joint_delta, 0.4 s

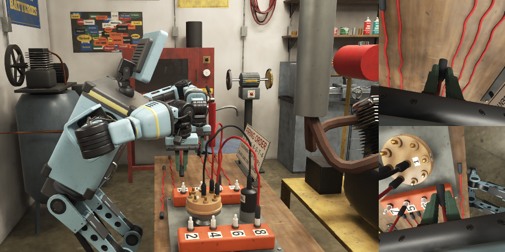R joints 151 76 -106 120 108 -96 -55, 403 -360 995, -2 9 -100, -99 -17 1, 14. L joints 138 31 -105 113 103 -74 -3, 450 88 925, 1 -9 -100, 99 16 -1, 14. Torso joints 368. Base. Camera 507 -1519 1407, -6 97 -22, 100 6 -1

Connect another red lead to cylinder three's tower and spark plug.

R517610522360605423313486 L465437549462481629538486 B500500500
